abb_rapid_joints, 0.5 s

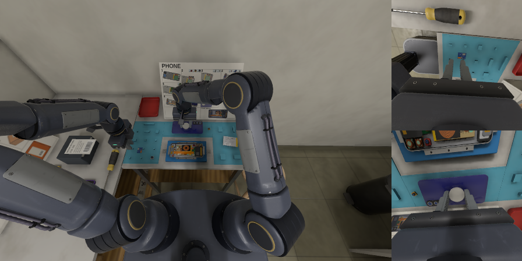R joints -31 60 -2 75 -19 56 42, 508 53 804, 0 0 -100, 1 100 0, 36. L joints 15 13 4 120 -29 46 -82, 360 297 856, 0 0 -100, 100 -1 0, 16. Torso joints 442. Base. Head 0 56. Camera 44 1 1444, 56 0 -83, 0 -100 0
T_ROB_R: MoveAbsJ [-30.6,60.1,-2.1,75.4,-18.9,55.8,42.1], vmax, fine, tool0;
T_ROB_R: g_MoveTo 36.3;
T_ROB_L: MoveAbsJ [15.2,13.3,4.4,120.2,-28.9,46.2,-81.5], vmax, fine, tool0;
T_ROB_L: g_MoveTo 16.1;
Set_torso [442.3];
Set_base [0.0,0.0,0.0];
Set_head [0.0,56.0];

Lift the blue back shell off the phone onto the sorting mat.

T_ROB_R: MoveAbsJ [-30.4,61.1,-2.3,75.5,-19.1,54.8,42.2], vmax, fine, tool0;
T_ROB_R: g_MoveTo 48.3;
Set_base [0.0,-0.1,0.0];
